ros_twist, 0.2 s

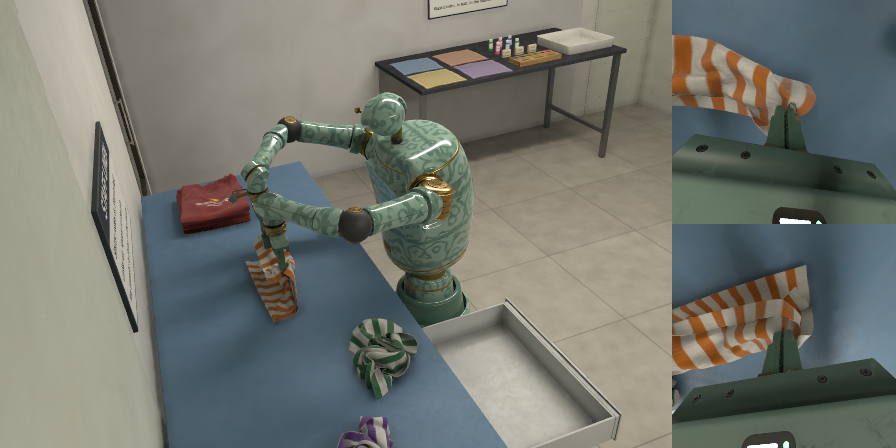R 562 -99 965, 1 0 -100, 0 -100 0, 2. L 557 126 961, -1 0 -100, 1 100 0, 2. Base. Camera 782 1626 1986, -23 -83 -51, -94 32 -9

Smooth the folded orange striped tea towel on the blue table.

right_twist: {linear: {x: 0.000, y: 0.000, z: 0.000}, angular: {x: 0.00, y: 0.00, z: 0.00}}
right_gripper: {position: 0.005}
left_twist: {linear: {x: -0.003, y: -0.003, z: -0.003}, angular: {x: 0.00, y: 0.00, z: 0.00}}
left_gripper: {position: 0.000}
cmd_vel: {linear: {x: 0.000, y: 0.000}, angular: {z: 0.00}}
